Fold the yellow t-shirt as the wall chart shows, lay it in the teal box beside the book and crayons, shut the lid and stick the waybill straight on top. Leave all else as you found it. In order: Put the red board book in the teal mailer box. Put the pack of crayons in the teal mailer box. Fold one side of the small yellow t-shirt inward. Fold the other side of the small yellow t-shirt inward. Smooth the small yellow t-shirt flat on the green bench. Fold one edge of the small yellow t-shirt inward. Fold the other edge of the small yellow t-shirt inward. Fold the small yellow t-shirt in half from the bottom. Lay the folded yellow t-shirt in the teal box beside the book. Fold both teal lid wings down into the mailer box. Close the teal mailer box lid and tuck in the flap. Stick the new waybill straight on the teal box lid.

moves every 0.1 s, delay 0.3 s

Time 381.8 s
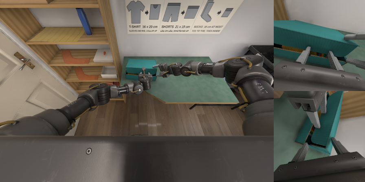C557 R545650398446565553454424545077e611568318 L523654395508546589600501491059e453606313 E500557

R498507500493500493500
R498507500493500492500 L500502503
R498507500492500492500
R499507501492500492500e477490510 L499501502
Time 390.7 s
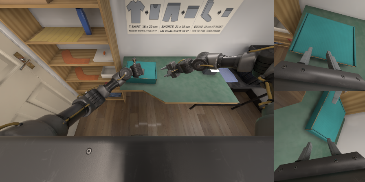C557 R558641382456574551450433554051e626555309 L502645388502577564600501495047e440615306 E500557

R489503492509503507500 L465480481
R489502492509503507500 L466482482500499500496
R489502492508503507500 L468484484
R489502493508503507495 L470485485
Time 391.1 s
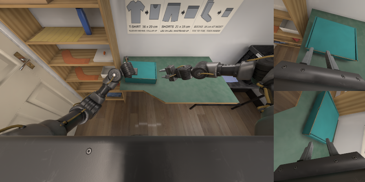C557 R554641380453565559457424549043e628560306 L490637381503576564600501495040e436622300 E500557

R489503493508503507500 L470486486
R489503493508503507497e498521495 L470487487500500501495e517512481
R489502493508503507500 L469489487e519510482
R489502492509503507500 L469489488500500500497e519508483
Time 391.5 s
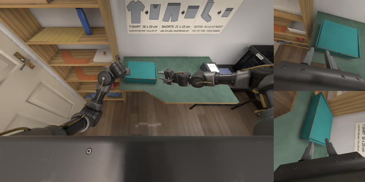C557 R549642377450552569467415541038e630570303 L476630375502576564600500496036e438630288 E500557

R489503492509504507500 L468490488
R489502492508504507495 L468490488499499500496
R490502493508503507500 L467491489
R490502494508503506500 L469493490
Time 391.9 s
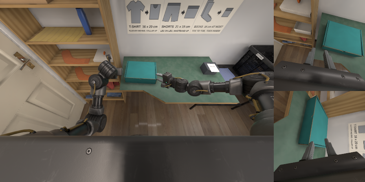C557 R546643374449541575475409533035e629576301 L466626371503576564600501495028e444633283 E500557

R493502496506502504500 L480496493
L491498497
hold
hold
